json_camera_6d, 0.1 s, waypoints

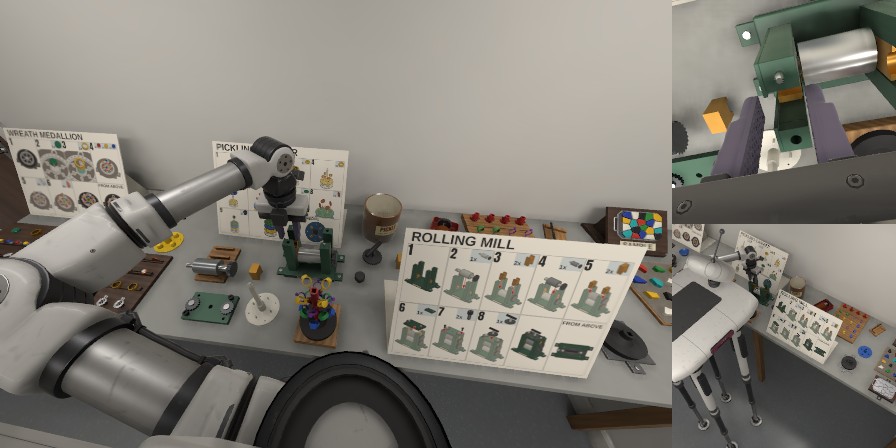R -123 27 592, -1 69 72, 99 9 -8, 32. Base. Head 9 46. Camera 1458, 0 -70 -72
{"arm": {"position": [-0.123, 0.027, 0.592], "rotation": [0.116, -0.716, 0.688, 0.993, 0.088, -0.076], "gripper": 0.032}, "base": [0.000, 0.000, 0.000], "head": [0.149, 0.798]}

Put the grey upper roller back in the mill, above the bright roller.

{"arm": {"position": [-0.136, 0.009, 0.571], "rotation": [0.203, -0.706, 0.678, 0.979, 0.150, -0.136], "gripper": 0.032}, "base": [0.000, 0.000, 0.000], "head": [0.147, 0.798]}
